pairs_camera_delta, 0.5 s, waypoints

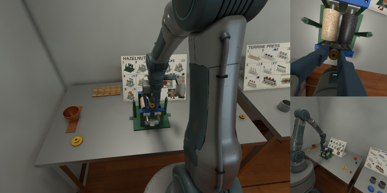R 50 48 757, 2 74 67, 100 -2 0, 28. Base. Camera 713, -2 -74 -67

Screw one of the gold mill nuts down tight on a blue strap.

position x=-3 y=+3 z=+0 rotation rx=+0.0 ry=+0.0 rz=+0.0 grip=-28 | base forward=+0 left=+0 turn_left=+0.0
